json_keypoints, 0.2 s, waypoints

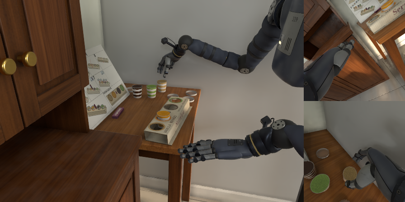R 559 -477 906, 32 16 -93, 43 -90 0, 68, tips 15 5 124, 23 88 125, 6 88 125, -10 40 66, -21 40 59. L 320 199 828, 31 -3 -95, -95 11 -31, 31, tips 55 -104 74, 27 -144 97, 4 -155 100, -18 -145 97, -40 -123 85. Base. Camera 393 803 1302, 16 -90 -40, -99 -17 -1
{"right": {"points": [520.1, -496.3, 1017.7, 540.0, -437.7, 906.0, 577.9, -516.9, 905.6], "thumb": [15.0, 5.1, 124.4], "index": [23.4, 87.7, 125.3], "middle": [6.4, 88.1, 125.3], "ring": [-10.1, 40.3, 65.9], "little": [-21.1, 39.5, 58.9]}, "left": {"points": [282.6, 202.8, 941.8, 295.4, 201.7, 819.8, 343.6, 196.3, 835.6], "thumb": [55.5, -103.6, 74.5], "index": [26.6, -143.9, 96.5], "middle": [4.0, -155.4, 99.9], "ring": [-17.7, -145.4, 97.4], "little": [-40.2, -122.8, 85.0]}, "base": [0.0, 0.0, 0.000]}

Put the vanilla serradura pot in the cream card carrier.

{"right": {"points": [520.0, -496.0, 1017.7, 540.2, -438.0, 905.8, 577.7, -516.5, 905.8], "thumb": [15.4, 5.2, 124.4], "index": [23.8, 88.3, 125.2], "middle": [6.4, 88.3, 125.4], "ring": [-10.1, 40.2, 65.4], "little": [-20.8, 39.6, 59.1]}, "left": {"points": [283.8, 202.8, 942.1, 296.2, 201.7, 820.0, 344.8, 196.1, 835.8], "index": [26.7, -143.8, 96.6], "middle": [4.2, -156.6, 98.6], "ring": [-18.3, -145.5, 97.3], "little": [-40.3, -122.1, 85.8]}}
